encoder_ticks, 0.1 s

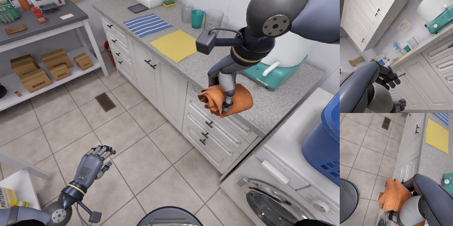R joints 116 46 -99 124 100 -81 58, 387 -131 443, -40 -14 -91, 85 31 -42, 20, tips 15 28 124, 21 63 126, 4 63 125, -13 58 122, -28 59 109. L joints 6 72 -80 121 -84 -54 129, 350 226 161, 63 -23 -75, -70 26 -67, 32, tips 15 -23 124, 21 -70 125, 4 -70 125, -12 -71 122, -27 -73 109. Torso joints 825. Base. Head 0 54. Camera 124 0 767, 59 0 -81, 0 -100 0
3367,2569,917,3463,3188,1125,2704,20,15,28,124,21,63,126,4,63,125,-13,58,122,-28,59,109,2119,2862,1143,3423,1091,1429,3518,32,15,-23,124,21,-70,125,4,-70,125,-12,-71,122,-27,-73,109,825,0,0,2048,2047,2661

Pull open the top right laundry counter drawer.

3367,2568,917,3462,3188,1125,2704,18,15,30,124,21,62,125,4,63,124,-13,58,122,-27,60,109,2120,2862,1143,3423,1090,1429,3519,32,15,-23,124,21,-71,125,4,-71,125,-12,-71,122,-27,-73,109,825,3,0,2036,2047,2661
